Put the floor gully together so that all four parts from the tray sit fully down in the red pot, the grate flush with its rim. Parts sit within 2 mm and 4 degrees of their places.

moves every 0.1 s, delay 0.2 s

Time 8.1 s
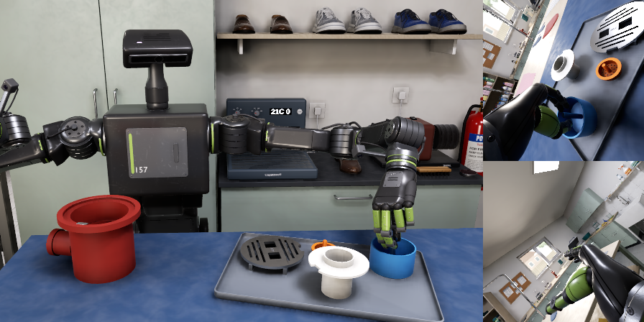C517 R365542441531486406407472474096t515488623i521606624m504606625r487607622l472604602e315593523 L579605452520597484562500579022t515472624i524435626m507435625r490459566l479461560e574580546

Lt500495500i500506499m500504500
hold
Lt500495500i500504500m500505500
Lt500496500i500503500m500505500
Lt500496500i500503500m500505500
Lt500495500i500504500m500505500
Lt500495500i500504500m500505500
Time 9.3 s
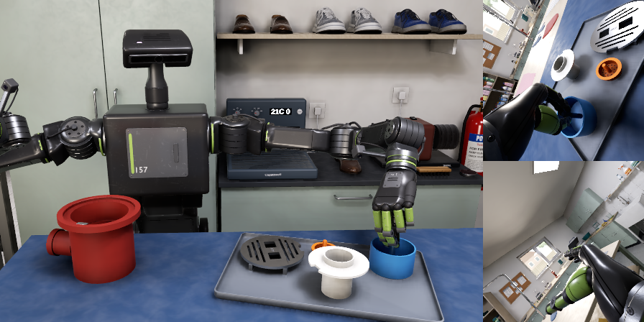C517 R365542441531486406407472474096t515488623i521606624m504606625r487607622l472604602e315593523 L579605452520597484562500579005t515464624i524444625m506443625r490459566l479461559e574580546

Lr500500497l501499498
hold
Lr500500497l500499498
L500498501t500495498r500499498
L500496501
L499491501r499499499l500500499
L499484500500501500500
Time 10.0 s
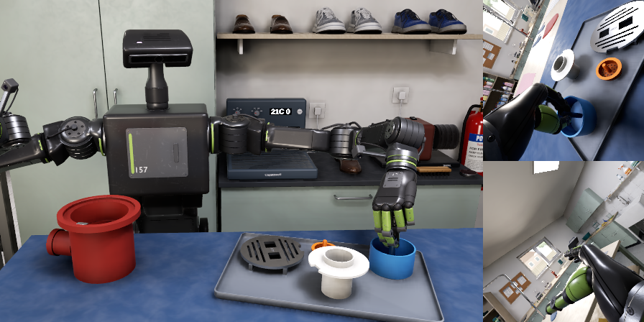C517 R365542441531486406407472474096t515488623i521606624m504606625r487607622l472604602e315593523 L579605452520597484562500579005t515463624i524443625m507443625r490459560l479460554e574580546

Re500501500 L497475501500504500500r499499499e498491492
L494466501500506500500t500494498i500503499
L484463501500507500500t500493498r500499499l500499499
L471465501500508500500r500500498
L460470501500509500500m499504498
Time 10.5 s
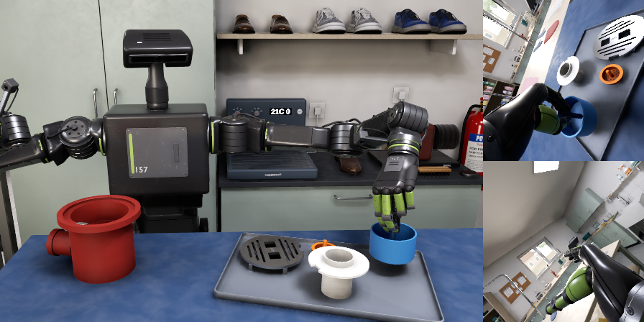C517 R365542441531486406407472474096t515488623i521606624m504606625r487607622l472604602e315594523 L578595452519597483566500575005t515463624i524443625m507443625r490458559l479460554e573577542

L454474502500510500500r500500499
L452479502500511500500
L451483502500511500500
L451486502500511500500e494494486
L450487502500511500500e493492485
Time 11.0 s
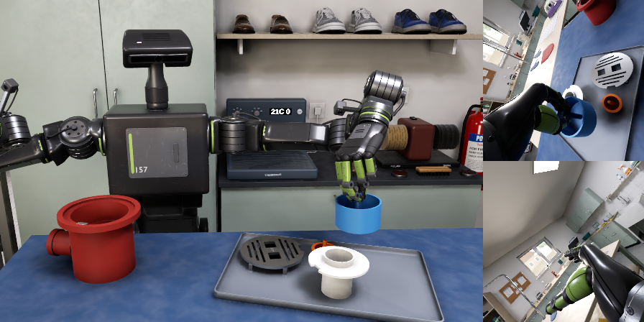C517 R364542441530486406407472474096t515488623i521606624m504606625r487607622l472604602e315594523 L557579452516597480578500562004t515463624i524444625m506444625r490458558l478459553e571573536

L449487502500512501500e491493481
L449489502500512501500e490494480
L450491502500512500500e488495478
L450491502500512500500e486494477
L450491502500512501500e484493476
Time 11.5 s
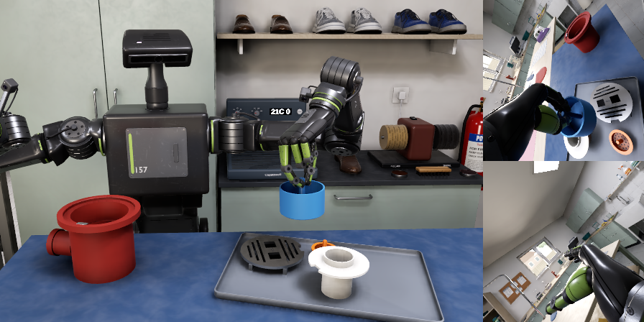C517 R364542441530486406407472474096t515488623i521606624m504606625r487607622l472604602e315594523 L529573453511597477590500544004t515463624i524444625m506444625r490458558l478459553e567570527

L450491502500512501500e483492477
L449492502500512501500
L449493502500512500500
L450493502500512500500
L450493502500512501500t499495499i499503499
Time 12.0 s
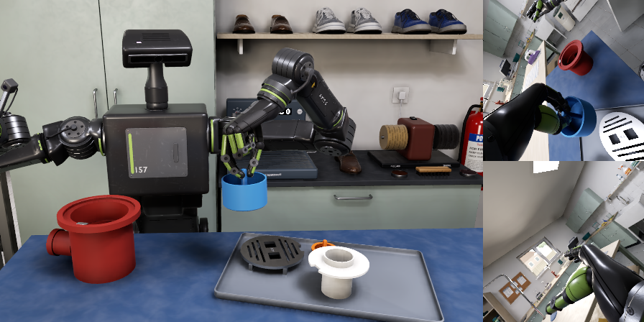C517 R364542441530486406407472474096t515488623i521606624m504606625r487607622l472604602e315594523 L500569453506597475598500522004t515463624i524444625m506444625r490458558l478459553e558566513

L450494502499512501500
L450495503499512500500e471492479
L450496503500511500500e468489480
L450496502500510501500
L450497502500510501500
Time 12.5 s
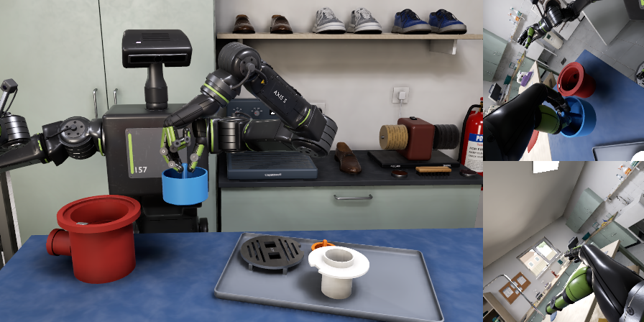C517 R364542441530486406407473474096t515488623i521606624m504606625r487607622l472604602e315593523 L472566453500597474600500499004t515463624i524444625m506444625r490458558l478459553e542562500

L450498502499510500500
L453500502499509500500
L457501502500508501500e466495490
L466503502500507501500
L476504502499505501500
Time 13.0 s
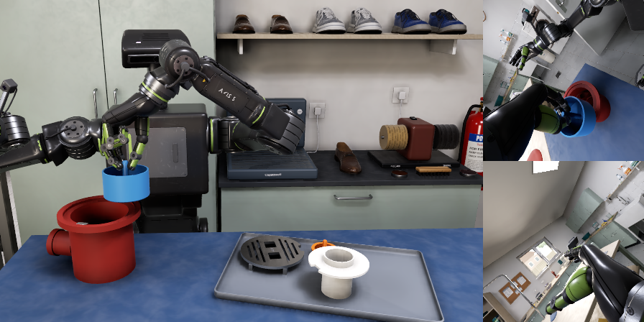C517 R364542441530486406407473474096t515488623i521606624m504606625r487607622l472604602e315594523 L444565453495597475598499480004t515463624i524444625m506444625r490458558l478459553e522559490

L485505501
L492505501500501500500
L497503501
L500501501
hold
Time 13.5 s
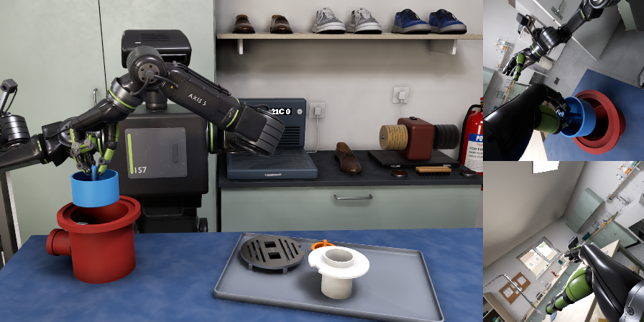C517 R364542441530486406407473474096t515488623i521606624m504606625r487607622l472604602e315594523 L431568453493597476596500472004t515463624i524444625m506444625r490458558l478459553e512559487

hold
L501499502
hold
hold
hold
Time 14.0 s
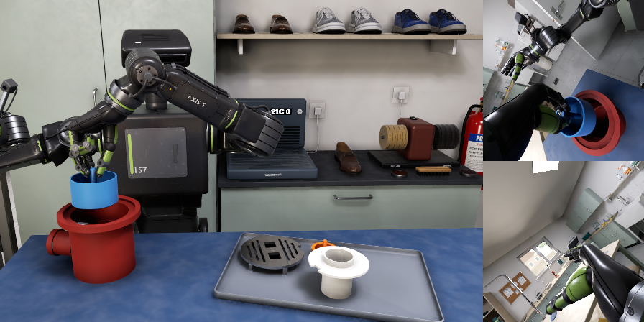C517 R364542441531486406407473474096t515488623i521606624m504606625r487607622l472604602e315594523 L430569454493597476596500472004t515463624i524444625m506444625r490458558l478459553e511559487

hold
hold
L503499501
hold
hold
hold
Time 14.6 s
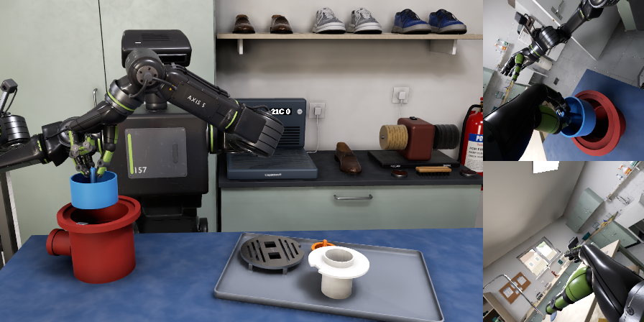C517 R364542441530486406407473474096t515488623i521606624m504606625r487607622l472604602e315594523 L430569454493597476596500472004t515463624i524444625m506444625r490458558l478459553e512559487

L501502502
L502507502
L503514501502500500500
L504521501503500499500
L503525501503500499500
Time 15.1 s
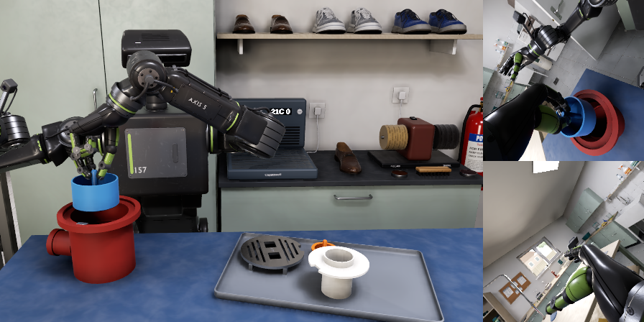C517 R364542441530486406407473474096t515488623i521606624m504606625r487607622l472604602e315594523 L431571454493597476596500472004t515463624i524444625m506444625r490458558l478459553e513560487

L502525501
L502525501e508513500
L501526502
L501526502
L501525501
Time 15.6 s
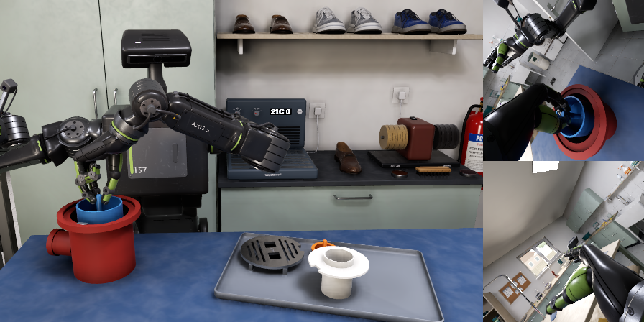C517 R364542441530486406407473474096t515488623i521606624m504606625r487607622l472604602e315594523 L432585453494598479596500472004t515463624i524444625m506444625r490458558l478459553e516568486

L501524501
L501523501
L501518501t499494498i499503499m500503499
L501513501
L501508501
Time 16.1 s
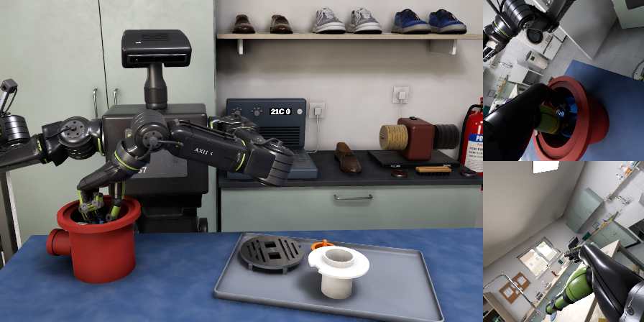C517 R364542441531486406407473474096t515488623i521606624m504606625r487607622l472604602e315594523 L432599454494598479596500472004t515463624i524444625m506444625r490458558l478459553e519577486

L501506501
L501503501
L501501501
hold
hold
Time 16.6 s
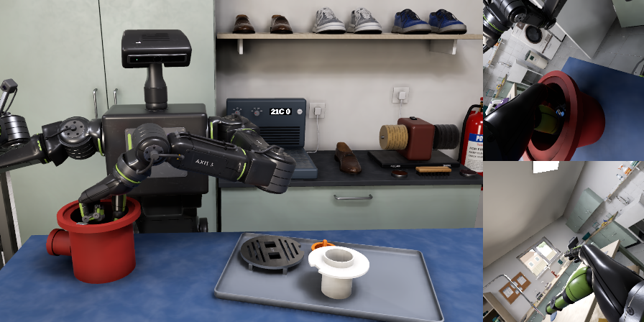C517 R364542441530486406407473474096t515488623i521606624m504606625r487607622l472604602e315594523 L432604453494598479596500472004t514463624i523444625m506443625r490458558l478459553e519580487

L501499502t500497499i500502499m500502499
Lt500499500i500500501m500501500
Lt500502500i500498500m500498500
Lt500504500i500495500m500495500
Lt500507500i500492500m500492500r500500502l500500502
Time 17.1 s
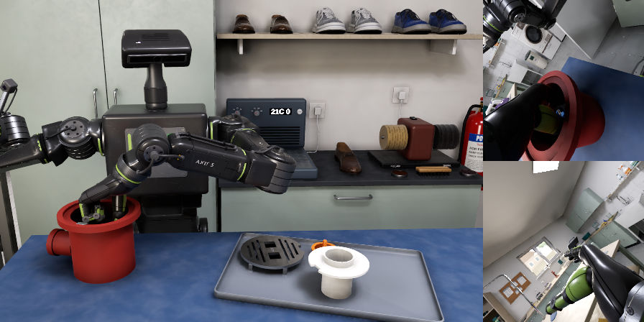C517 R364542441530486406407473474096t515488623i521606624m504606625r487607622l472604602e315594523 L432604454494598479596500472005t514464624i524443625m506443626r490458558l478459553e519581487

Lr500500503
Lt501504500i500497500m500497500r500501504l501502503
Lr500500504l501502503
Lr500500502l500500503
L501497501r500500502l500500503
